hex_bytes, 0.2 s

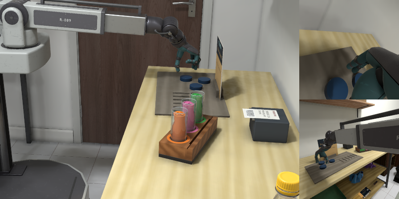R 177 602 1871, -2 100 3, 87 1 49, 72, tips 15 4 122, 23 90 123, 7 91 123, -9 31 79, -18 32 70. Base. Camera 668, 1 38 93, 100 -2 0

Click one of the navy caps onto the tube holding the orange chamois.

80E80B8E78008008004E28018138007FE7D08007FF7DB800800800800800800800800800800
